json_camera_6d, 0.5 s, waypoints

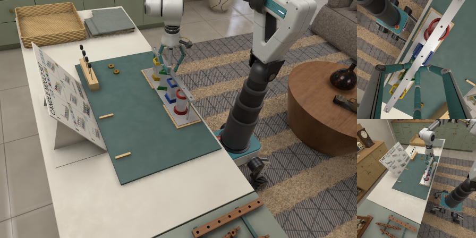R -38 -209 1198, -6 66 75, -88 31 -35, 14, tips 0 -21 199, 4 8 197, -7 8 196. Base. Camera 1664, 10 -68 -73
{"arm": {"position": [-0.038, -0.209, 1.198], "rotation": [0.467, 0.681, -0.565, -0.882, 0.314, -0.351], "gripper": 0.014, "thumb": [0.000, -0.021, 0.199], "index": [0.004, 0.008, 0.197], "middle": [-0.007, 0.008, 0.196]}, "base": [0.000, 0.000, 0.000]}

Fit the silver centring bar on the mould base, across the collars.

{"arm": {"position": [-0.038, -0.202, 1.206], "rotation": [0.460, 0.679, -0.572, -0.886, 0.312, -0.342], "gripper": 0.000, "thumb": [0.000, -0.001, 0.192], "index": [-0.005, -0.010, 0.191], "middle": [0.002, -0.004, 0.191]}, "base": [0.000, 0.000, 0.000]}
